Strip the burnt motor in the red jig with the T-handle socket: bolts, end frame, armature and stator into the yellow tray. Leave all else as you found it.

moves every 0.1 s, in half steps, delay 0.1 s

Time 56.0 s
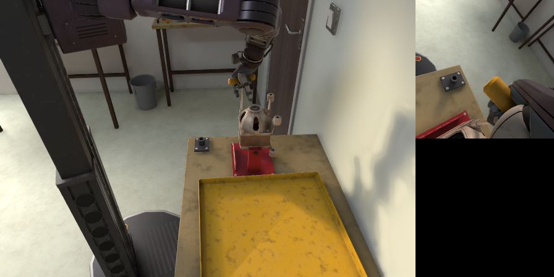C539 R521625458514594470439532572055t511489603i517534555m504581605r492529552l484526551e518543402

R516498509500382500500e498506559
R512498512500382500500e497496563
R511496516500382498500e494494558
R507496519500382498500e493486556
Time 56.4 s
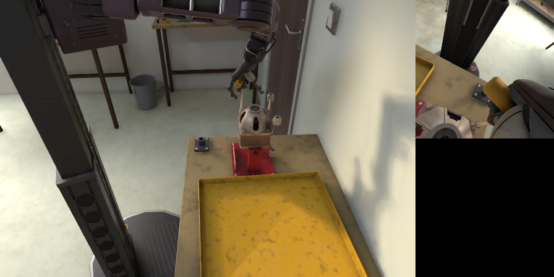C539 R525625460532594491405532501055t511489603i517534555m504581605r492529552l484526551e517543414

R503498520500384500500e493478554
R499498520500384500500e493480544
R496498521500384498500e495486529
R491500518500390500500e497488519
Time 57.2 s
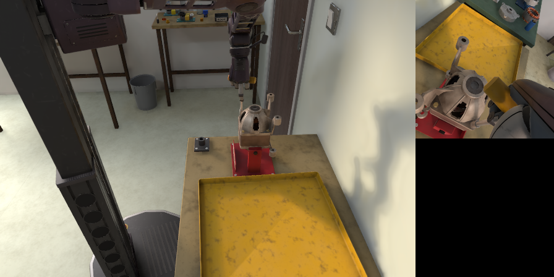C539 R524625469511594532494532406055t511489603i517534555m504581605r492529552l484526551e516536425

R496494501
R498490500
R496490501
hold
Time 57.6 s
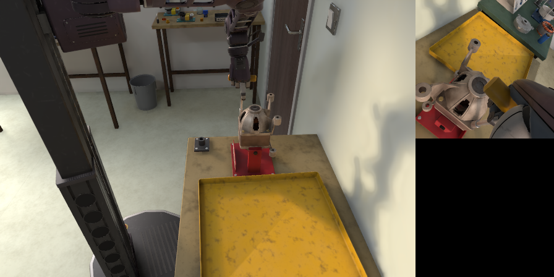C539 R524623469509594533501533405055t511489603i517534555m504581605r492529552l484526551e516535425

hold
R498498500
hold
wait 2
R498498500500514500500
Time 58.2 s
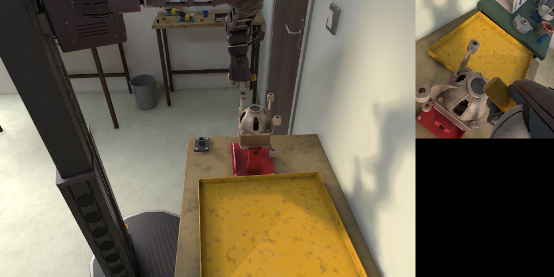C539 R524623469509594532501533405055t511489603i517534555m504581605r492529552l484526551e516535425

R502498498500532500500
R503498491500558500500
R504498489500582500500
R506498485500600500500e502512489
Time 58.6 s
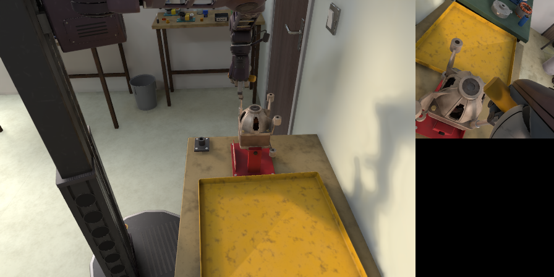C539 R525623467521594526464533413055t511489603i517534555m504581605r492529552l484526551e516538423

R503500481500610500500e504508485
R499498480500614500500
R493498481500616500500
R489498484500616500500e509506456
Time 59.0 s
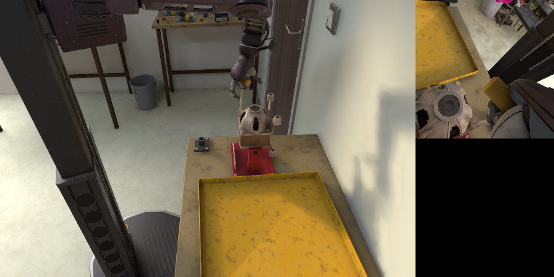C539 R526623462534594502411533469055t511489603i517534555m504581605r492529552l484526551e517540417

R485498484500614500500e509496456
R483498487500616500500e508492450
R480498491500616500500e505488448
R479498496500614500500e504482453
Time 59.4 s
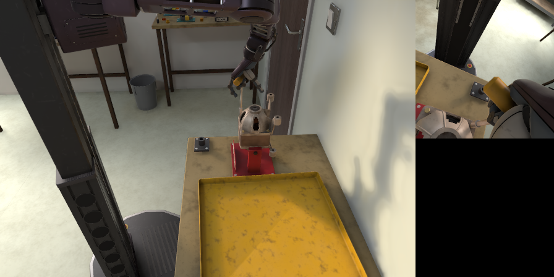C539 R523623458524594476418533547055t511489603i517534555m504581605r492529552l484526551e519538407

R477498498500614500500e503480457
R478500502500612500500e501488459
R479498508500608500500e502480475
R481498509500604502500e499484484
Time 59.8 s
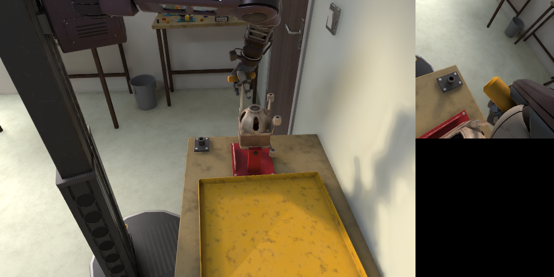C539 R518623458499594466478533592055t511489603i517534555m504581605r492529552l484526551e519534400

R482498513502600502500e496514466
R484498515502600500500e490556455
R489500516500610500500e490560463
R497498519500616498500
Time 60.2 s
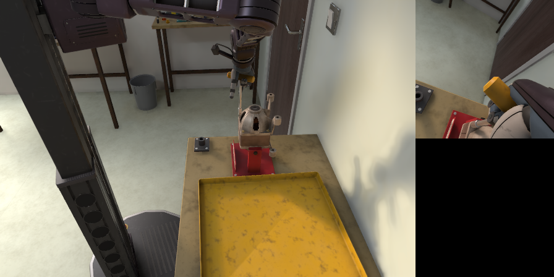C539 R515623461475594477547533582055t511489603i517534555m504581605r492529552l484526551e518542393

R498500523500618498500
R500500524500618498500
R504500522502618500500e496526537
R507498517502614500500e506488558
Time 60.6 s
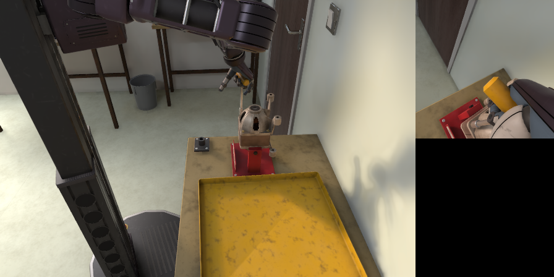C539 R515623466466594504593533517055t511489603i517534555m504581605r492529552l484526551e516550397

R509498515500604498500e510462569
R508498511500586498500e507462564
R507498507500560500500e504470544
R505498503500536500500e501480530
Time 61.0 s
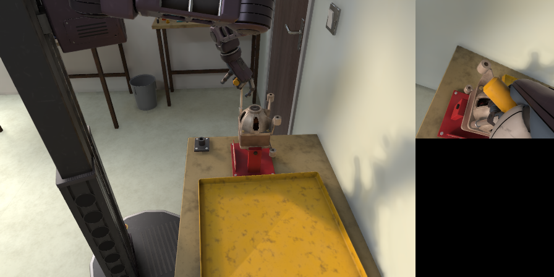C539 R517623469475594523585533459055t511489603i517534555m504581605r492529552l484526551e518543410

Re501482518
R498500500
R498502500
R496504503
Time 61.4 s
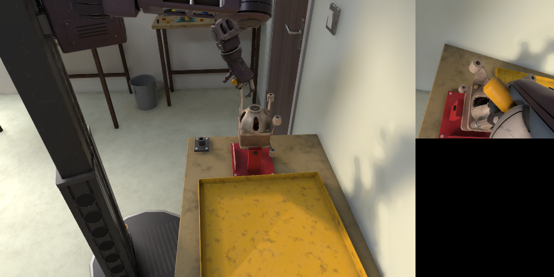C539 R518624469477594525582533454055t511489603i517534555m504581605r492529552l484526551e518541412

R496506503
R496504501
R498502500
hold
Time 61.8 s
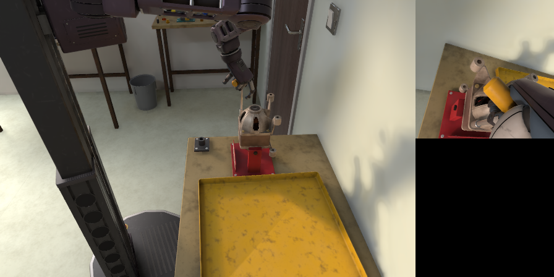C539 R518625469477594525582533454055t511489603i517534555m504581605r492529552l484526551e518542412

hold
hold
R494498501500486498500
R492498499500468498500
R489498496500442500500e504480487
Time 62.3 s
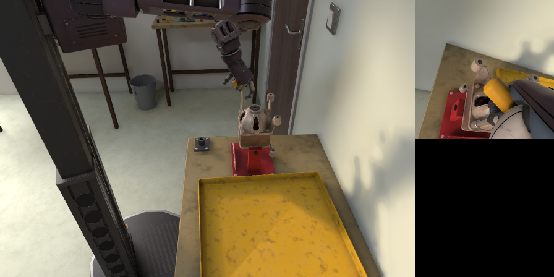C539 R517625469475594523586532460055t511489603i517534555m504581605r492529552l484526551e518541411

R486498492498418500500e506470477
R486498488498400500500e505482459
R487498484500388500500e503492447
R491498481500384500500e501494447
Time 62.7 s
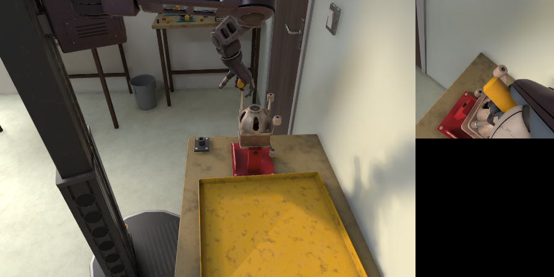C539 R515625466466594503593532518055t511489603i517534555m504581605r492529552l484526551e519538404

R495498481500384500500e499494462
R501498484500390500500e501478484
R504498485500394500500
R504498489500404500500
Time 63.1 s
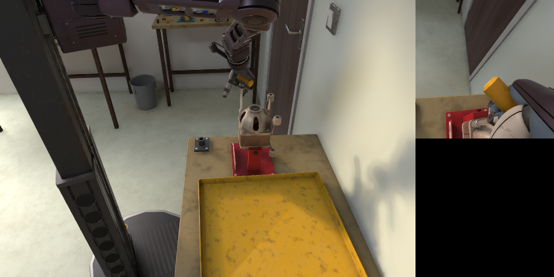C539 R515625461475594477549533581055t511489603i517534555m504581605r492529552l484526551e519533400

R507498493500412498500e500502498
R509498492500412498500e496548476
R510498488498406500500e494558479
R512498490498396500500e494544503
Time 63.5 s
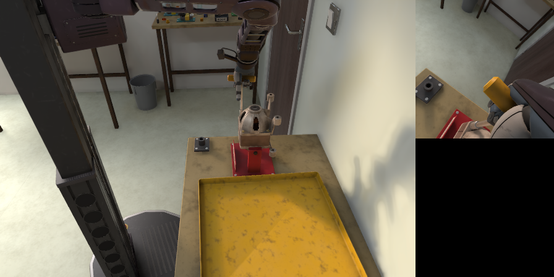C539 R518625459495594466489533594055t511489603i517534555m504581605r492529552l484526551e518539398

R514498498500386500500e496530525
R515498504500384500500e499518543
R515500507500382500500e499512553
R516498509500382500500e498502559
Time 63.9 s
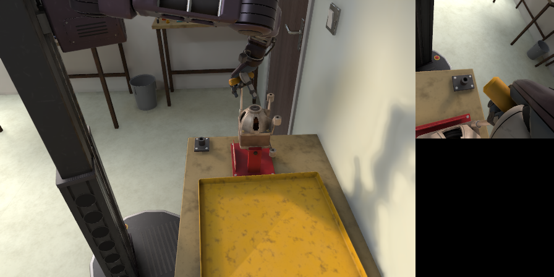C539 R522625458521594473424533555055t511489603i517534555m504581605r492529552l484526551e518544406

R512498512500382500500e496496560
R511498516500382500500e494494558
R507498519500382500500e493486556
R503498520500382498500e493478554
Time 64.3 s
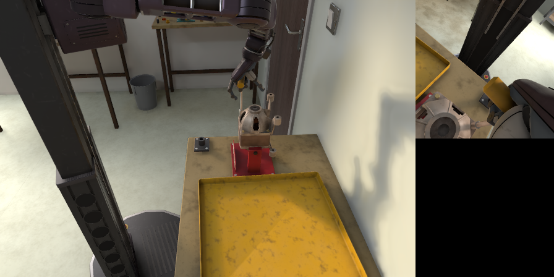C539 R526625462534594498408533478055t511489603i517534555m504581605r492529552l484526551e517542418

R497498521500382498500e494482538
R496498521500384500500e495484529
R491498518498390500500
R489496516500402500500
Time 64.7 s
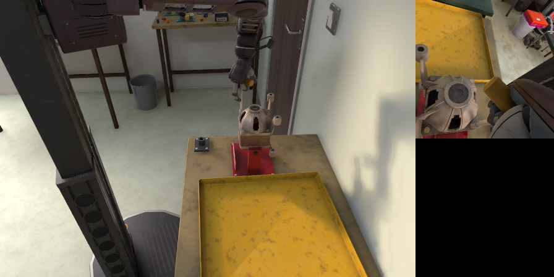C539 R526625467524594525458533415055t511489603i517534555m504581605r492529552l484526551e516538424

R488500510500426500500
R491498506500450500500
R494496503500474500500
R496492503
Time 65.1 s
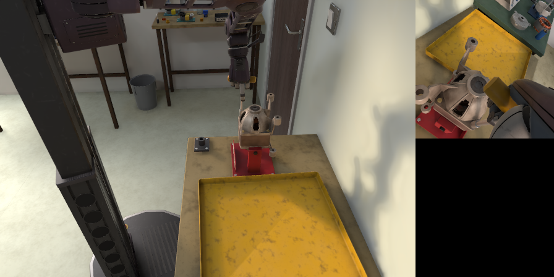C539 R524625469509594533503533406055t511489603i517534555m504581605r492529552l484526551e516537424

R498490502
R496490501
hold
hold
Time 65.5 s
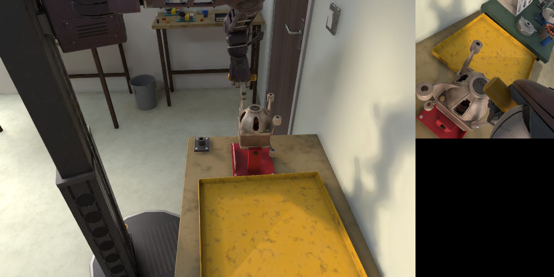C539 R523623469509594533504533406055t511489603i517534555m504581605r492529552l484526551e516536424

hold
R500498500500514500500
R502498498500530500500e499502506
R503498493500554500500
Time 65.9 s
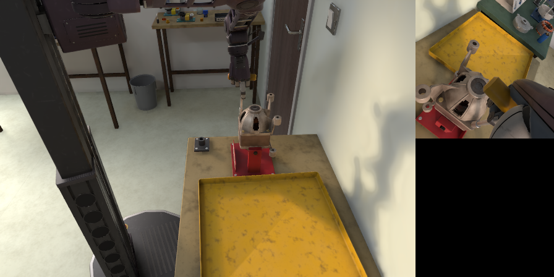C539 R524623469512594532494533406055t511489603i517534555m504581605r492529552l484526551e516536424

R505498491500576500500
R504498485500594500500e502514487
R503498481500606500500e504512485
R499498482500610500500e504510479
